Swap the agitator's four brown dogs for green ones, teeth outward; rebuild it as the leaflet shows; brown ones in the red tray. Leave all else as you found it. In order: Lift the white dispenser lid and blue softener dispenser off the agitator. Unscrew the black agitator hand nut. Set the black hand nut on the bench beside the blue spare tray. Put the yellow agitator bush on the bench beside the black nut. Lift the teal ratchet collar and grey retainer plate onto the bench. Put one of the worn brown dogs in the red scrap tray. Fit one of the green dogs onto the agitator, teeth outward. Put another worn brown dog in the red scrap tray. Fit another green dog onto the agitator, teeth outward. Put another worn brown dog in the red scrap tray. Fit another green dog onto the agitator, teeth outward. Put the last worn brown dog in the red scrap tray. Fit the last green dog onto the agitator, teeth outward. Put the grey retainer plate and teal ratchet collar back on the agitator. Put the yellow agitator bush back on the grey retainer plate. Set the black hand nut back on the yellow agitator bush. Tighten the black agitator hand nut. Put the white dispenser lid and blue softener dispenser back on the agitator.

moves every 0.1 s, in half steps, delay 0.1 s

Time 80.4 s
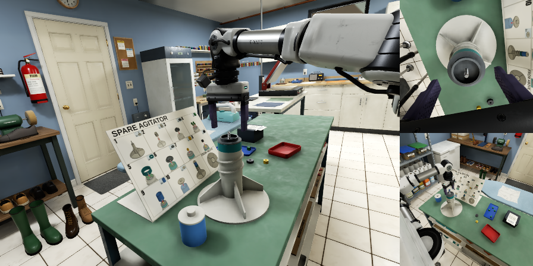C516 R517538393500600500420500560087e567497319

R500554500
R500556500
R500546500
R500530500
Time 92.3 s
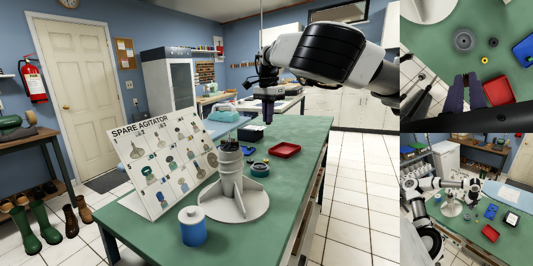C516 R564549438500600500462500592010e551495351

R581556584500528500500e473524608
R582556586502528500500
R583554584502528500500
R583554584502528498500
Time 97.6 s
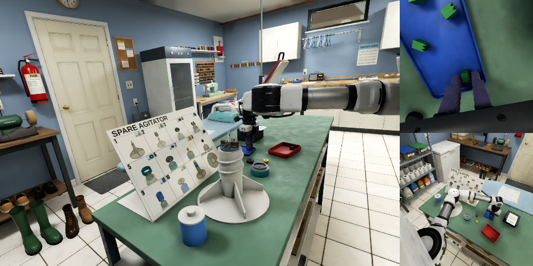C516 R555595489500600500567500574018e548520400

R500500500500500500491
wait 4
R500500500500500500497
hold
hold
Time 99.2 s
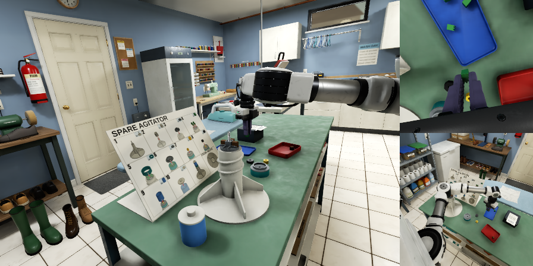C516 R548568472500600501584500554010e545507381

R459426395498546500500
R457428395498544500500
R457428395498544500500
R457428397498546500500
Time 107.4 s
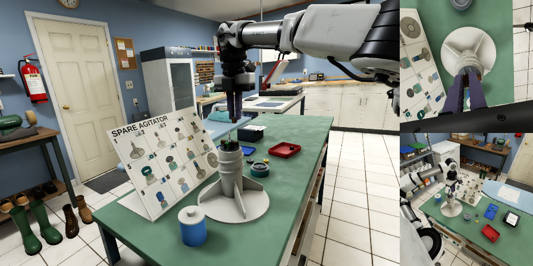C516 R526532403500600500582500442010e565491324

R582508594500504500500
R584520596
R582534594500504500500
R578544589
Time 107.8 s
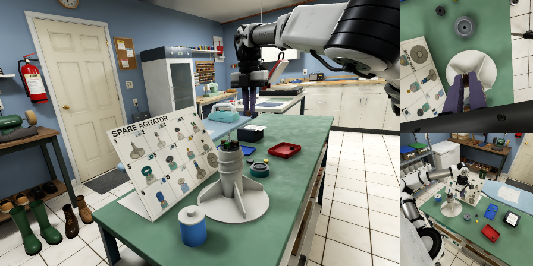C516 R543534422500600499580500441010e559488336

R576554587502502498500e459526571
R576560585502502498500e457538577
R574564585
R574564585502504500500
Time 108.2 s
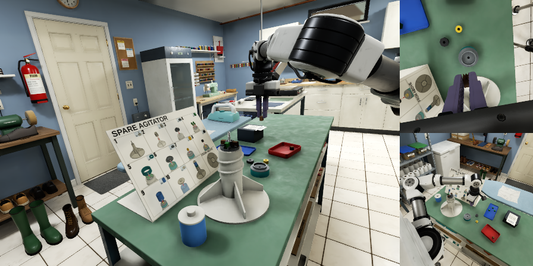C516 R559546440500600499579500439010e551493353

R575564583
R575564583
R573564583500502500500
R572564585500504500500
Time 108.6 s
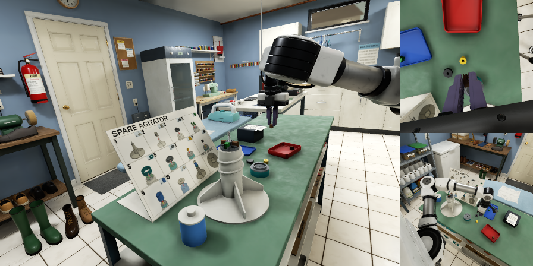C516 R574559458500600499578500438010e548496375

R574564585
R571568581502502498500
R560576566
R543580549502502500500
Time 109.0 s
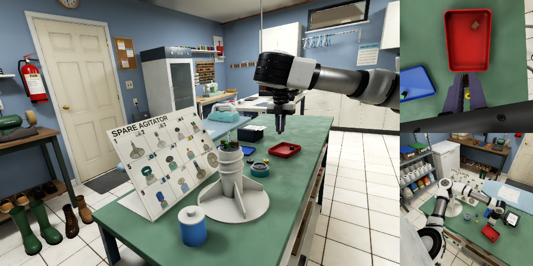C516 R589573475500600499577499436010e549502397

R526568530
R513550515
R504526506
hold
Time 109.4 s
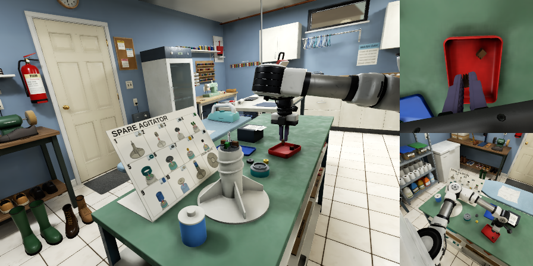C516 R594586480500600499577500436010e550508404

hold
hold
R500518502
R502538502
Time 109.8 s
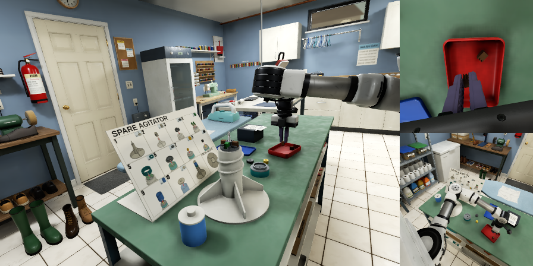C516 R594588480500600500577500436010e550509404

R502544502
R500536500
R500520500
hold
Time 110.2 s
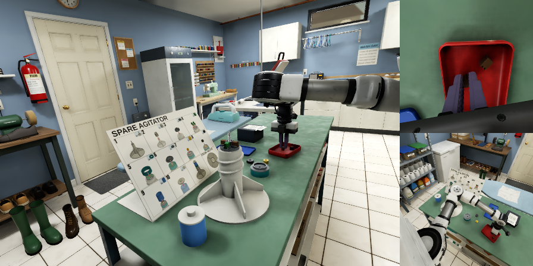C516 R594595480500600500577500436010e550512405

R500504500
hold
R500500500
hold
hold
hold
R500500500500500500508
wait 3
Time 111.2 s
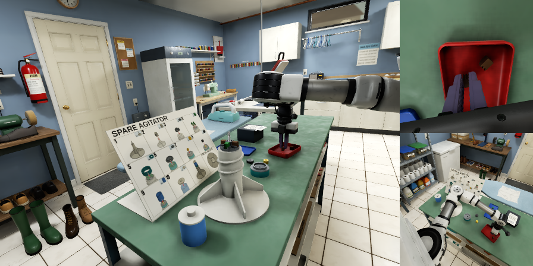C516 R595595480500600500577500436011e550512405

hold
R500486500
R500468500
R494448502
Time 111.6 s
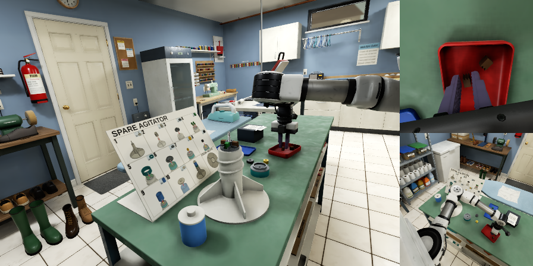C516 R595594480500600500577500436018e550512405

R488434503
R467444512
R443466520500502500500
R414486530
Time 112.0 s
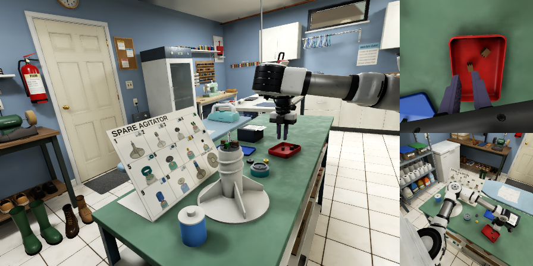C516 R590581482500600500577500436018e550506402

R393496535500502500500
R383500538500502500500
R381502540500504500500
R381502542
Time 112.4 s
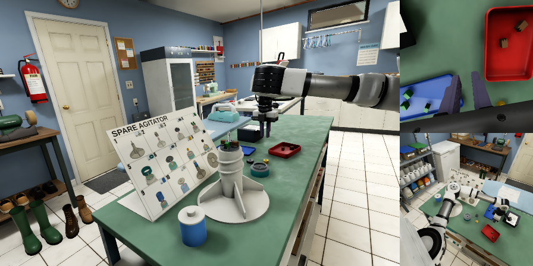C516 R568580490500600500576500435018e550508402

R381500542
R381500542500502502500
R385502540500504502500
R404506534
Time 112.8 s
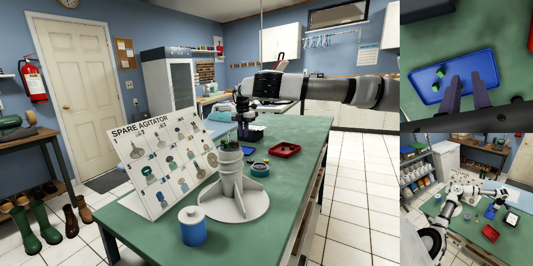C516 R543580498500600500574499433018e552513410

R424514527
R451524517
R475532510
R492526505
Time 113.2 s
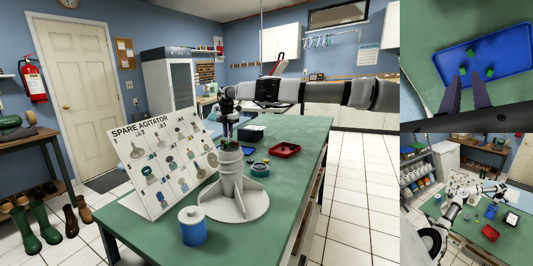C516 R529583503500600500574500432018e555517417

hold
hold
hold
R498512500
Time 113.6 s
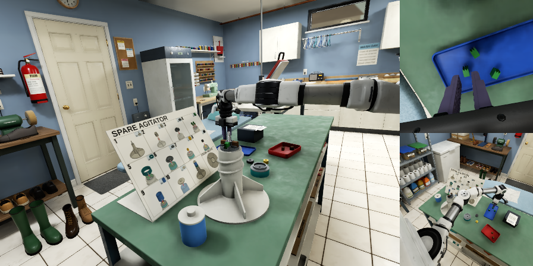C516 R528586503500600500574500432018e555518417

R498526500500502500500
R498536502
R500538502
R500530500
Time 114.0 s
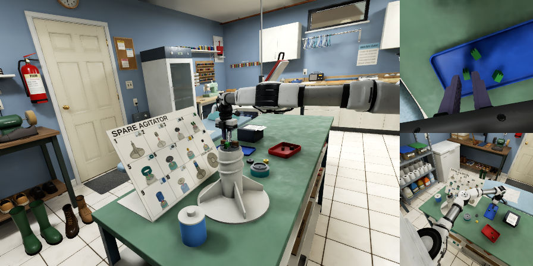C516 R528591504500600500573500432018e556521418

R500522498
hold
hold
hold
